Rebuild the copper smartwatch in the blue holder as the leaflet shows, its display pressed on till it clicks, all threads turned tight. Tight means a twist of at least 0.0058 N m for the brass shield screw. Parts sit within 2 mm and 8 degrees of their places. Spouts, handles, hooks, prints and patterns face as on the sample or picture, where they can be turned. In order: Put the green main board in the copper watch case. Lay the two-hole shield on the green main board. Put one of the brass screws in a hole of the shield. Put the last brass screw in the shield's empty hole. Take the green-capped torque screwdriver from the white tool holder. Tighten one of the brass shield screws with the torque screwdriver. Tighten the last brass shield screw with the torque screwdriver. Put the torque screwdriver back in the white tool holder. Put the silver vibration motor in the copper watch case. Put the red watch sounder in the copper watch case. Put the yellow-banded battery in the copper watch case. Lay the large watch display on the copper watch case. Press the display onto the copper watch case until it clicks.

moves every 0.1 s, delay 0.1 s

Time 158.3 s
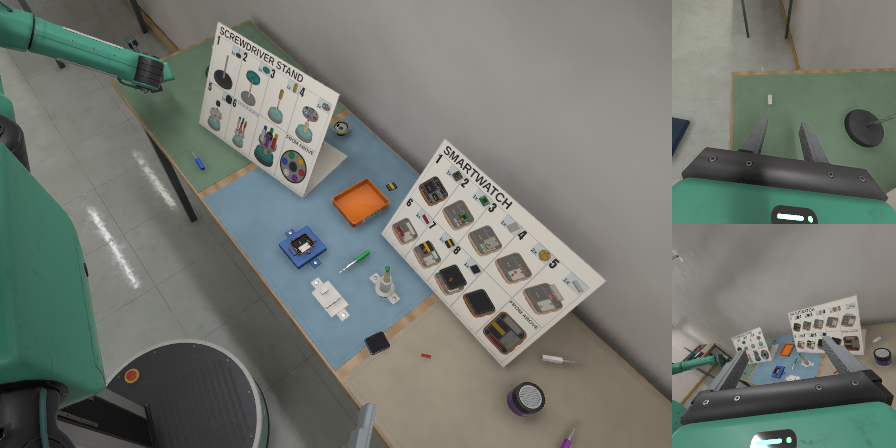C559 R520636266527521594587538467110e467708204 L361736522470568567592500540046e311641454

L465510532504491502500
L474513523503493501500
L483517514502495500500
L491517507
L498514501
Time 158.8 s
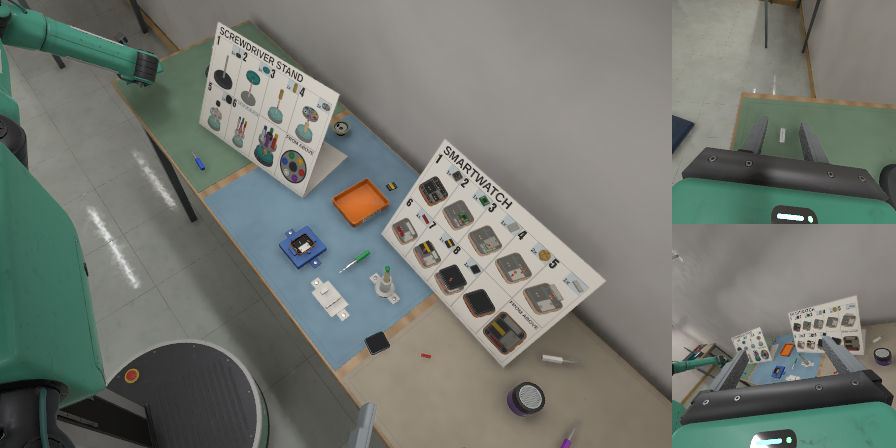C559 R520636266527521594587538467110e467708204 L347744535460564566585499553046e317643457

L499507498
hold
L500499499
L500499499
hold
hold
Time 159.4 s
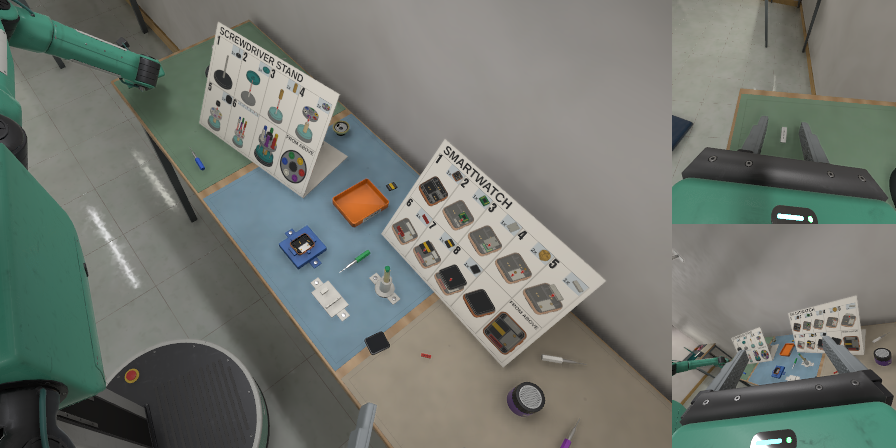C559 R520636266527521594587537467110e467708204 L347748536460564566585499553046e319645458

L500498498
L501498497
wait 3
L499499499
hold
hold
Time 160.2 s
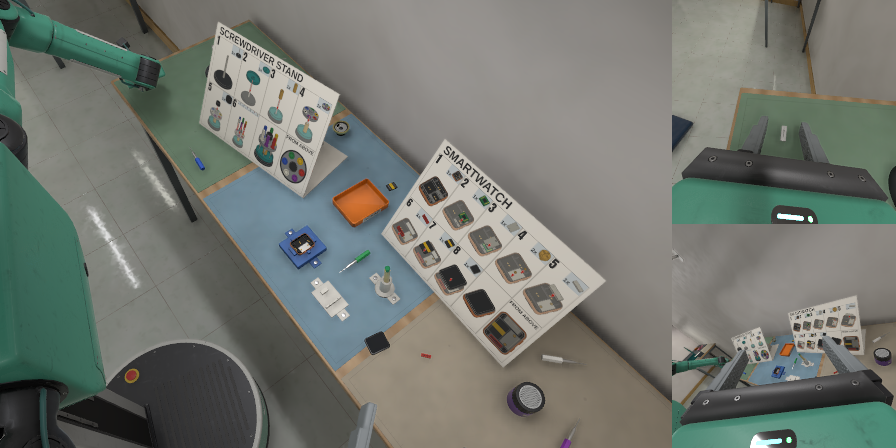C559 R520636266527521594587538467110e467708204 L347747535460564566585499552046e319645458

L500503501500499500491
L500507502500498500500
L501510502500498500491
L500510501500498501500
L500508499500499500491
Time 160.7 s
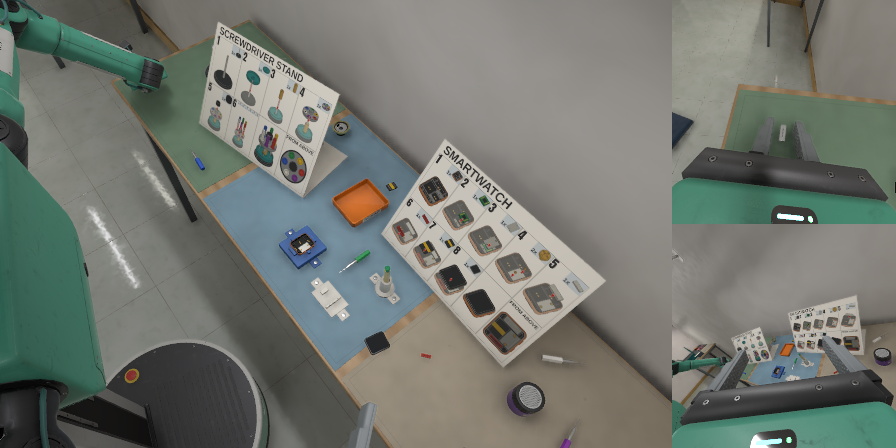C559 R520636266527521594587538467110e467708204 L347751536458564565584500554029e322647459

L499506499500499500500
L499503499
hold
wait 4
L499501499
L499502499
